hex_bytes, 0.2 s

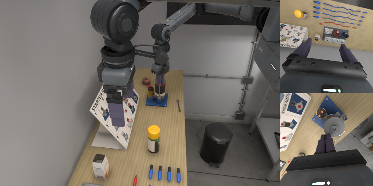R 96 634 939, 0 100 0, 75 0 66, 7. L -49 318 368, 0 100 0, -17 0 -99, 94. Base. Camera 797, -2 60 80, 100 3 0

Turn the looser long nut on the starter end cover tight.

8008008008027FECD1FFF800800800800800800000800800800
